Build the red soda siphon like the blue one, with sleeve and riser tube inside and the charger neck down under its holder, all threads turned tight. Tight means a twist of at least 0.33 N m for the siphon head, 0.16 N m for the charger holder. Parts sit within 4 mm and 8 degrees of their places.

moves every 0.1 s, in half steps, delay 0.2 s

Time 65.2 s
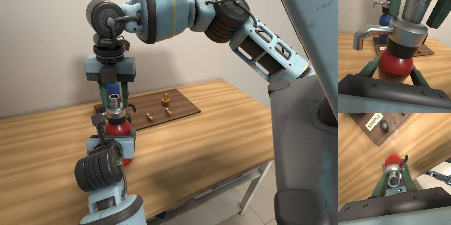C535 R468570357501600500600499503041e538517388 L467598358493536593600499508078e505623255

R502448507502498501495
R511458531503488503500
R521480564506474508500
R529498588507468511500e547506579
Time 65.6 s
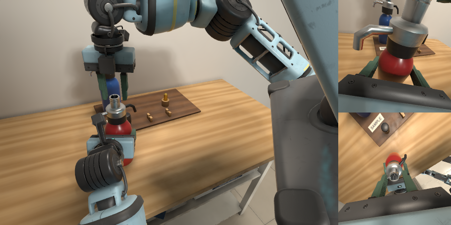C535 R468561358500600500600500505036e540514388 L467598358493536593600499508078e505623255

R534508594507466511500
R534516594508464509500e553528586
R534520592509464510500e555534580
R537526591510468508500
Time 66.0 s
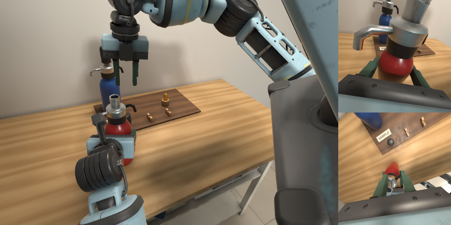C535 R474561376492600505596506528036e551517405 L467598358493536593600499508078e505623255

R540530587510468508500
R540534583512468508500e560544565
R540538583512470508500
R540544581511472506500
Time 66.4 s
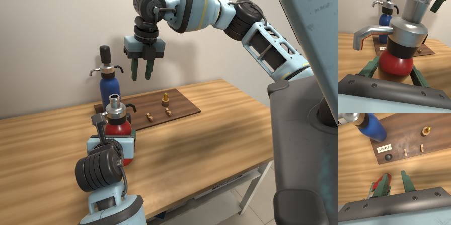C535 R482567396484598509585509552036e564525420 L467598358493536593600499508078e505623255

R541548577511474506500
R541552573513476506500
R540556570511476506500
R540560568511476504500
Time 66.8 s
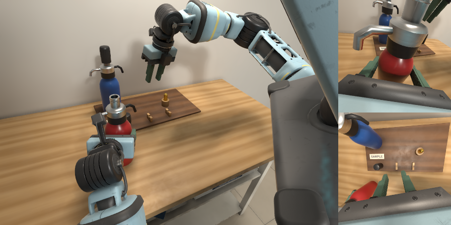C535 R491577413477596513572508569036e579534430 L467598358493536593600499508078e505623255

R541562567511478504500
R538562561511480504500e562532517
R536560556509482503500
R528546541508488503500
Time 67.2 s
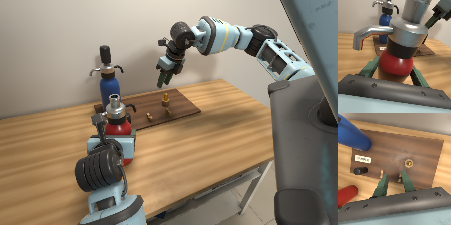C535 R499591428471594517558503581036e592543436 L467598358493536593600499508078e505623255

R518532527504492501500
R508516513
R504506506502498501500
R501502503
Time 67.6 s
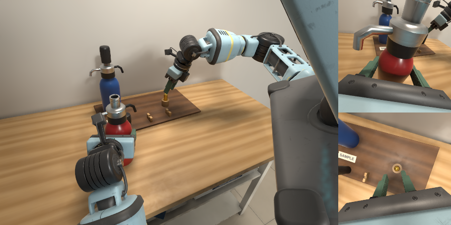C535 R505600436468593518551500586036e599547437 L467598358493536593600499508078e505623255

hold
R500500500
hold
hold
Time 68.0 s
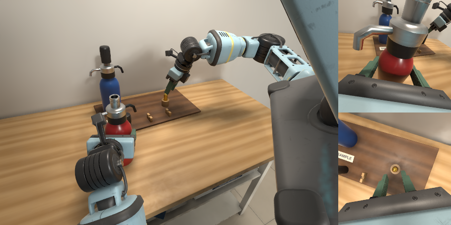C535 R505600437468593519551500586036e599548437 L467598358493536593600499508078e505623255

R497504501
R494512504
R491522508
R490528509
R489530509
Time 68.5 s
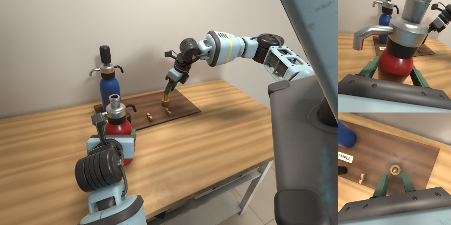C535 R504603438468593519551500586036e598548437 L467598358493536593600499508078e505623255

R489530507
R492526504
R494520504
R495512503
